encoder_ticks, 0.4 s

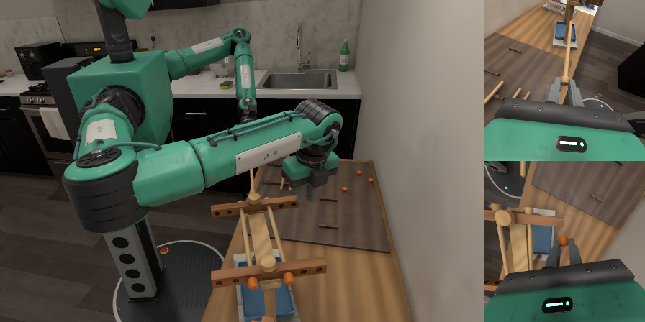R joints 106 69 -103 101 104 -87 100, 552 -414 1074, -3 16 -99, 94 35 3, 17. L joints 102 32 -128 123 -7 1 -93, 434 -41 990, -1 -85 -53, -100 2 0, 17. Torso joints 680. Base. Camera 426 -956 1504, -3 86 -51, 100 -2 -8
3248,2837,873,3192,3236,1059,3185,17,3212,2410,589,3447,1969,2054,995,17,680,0,0,2048

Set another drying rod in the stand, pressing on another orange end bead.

3236,3012,914,3143,3379,988,3066,0,3245,2314,616,3546,2031,1860,1047,0,680,0,0,2048
